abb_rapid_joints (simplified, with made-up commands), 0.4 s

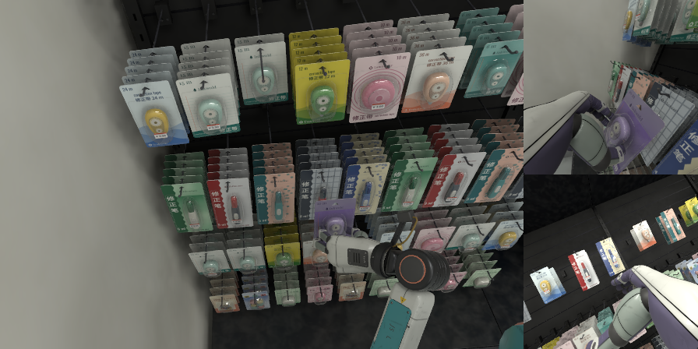R joints 96 64 -15 139 -117 87 -64, 406 -201 1310, 69 69 -20, 71 -61 36, 93, tips 15 -10 122, 21 103 119, 4 105 123, -13 105 119, -28 101 98. L joints 25 1 -27 119 -54 -100 111, 562 174 824, 80 8 -59, 5 -100 -8, 41, tips 14 -19 122, 23 -76 123, 6 -75 123, -8 -29 64, -17 -31 56. Torso joints 258. Camera 48 287 1595, 67 4 -74, -6 -99 -10
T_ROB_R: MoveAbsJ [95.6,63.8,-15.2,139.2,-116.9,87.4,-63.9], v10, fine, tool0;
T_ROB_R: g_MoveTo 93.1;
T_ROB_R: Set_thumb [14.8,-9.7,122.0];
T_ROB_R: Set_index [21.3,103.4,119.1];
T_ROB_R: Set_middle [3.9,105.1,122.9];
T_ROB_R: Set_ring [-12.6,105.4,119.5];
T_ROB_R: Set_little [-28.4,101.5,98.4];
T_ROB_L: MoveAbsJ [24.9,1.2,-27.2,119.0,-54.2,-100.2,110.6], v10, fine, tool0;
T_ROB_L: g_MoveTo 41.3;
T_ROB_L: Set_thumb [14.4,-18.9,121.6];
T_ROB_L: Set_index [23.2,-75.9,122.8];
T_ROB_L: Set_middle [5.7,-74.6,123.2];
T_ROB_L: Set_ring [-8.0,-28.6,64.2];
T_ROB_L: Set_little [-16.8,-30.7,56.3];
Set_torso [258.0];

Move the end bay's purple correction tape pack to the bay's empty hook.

T_ROB_R: MoveAbsJ [95.6,63.8,-15.2,139.3,-116.9,87.4,-63.8], v10, fine, tool0;
T_ROB_L: MoveAbsJ [18.4,1.6,-30.2,111.0,-52.4,-93.1,120.8], v300, fine, tool0;
T_ROB_L: g_MoveTo 26.3;
T_ROB_L: Set_thumb [15.2,-35.8,117.7];
T_ROB_L: Set_index [22.6,-69.2,122.8];
T_ROB_L: Set_middle [5.5,-64.8,120.8];
T_ROB_L: Set_ring [-7.8,-29.2,63.3];
T_ROB_L: Set_little [-16.6,-30.8,57.5];
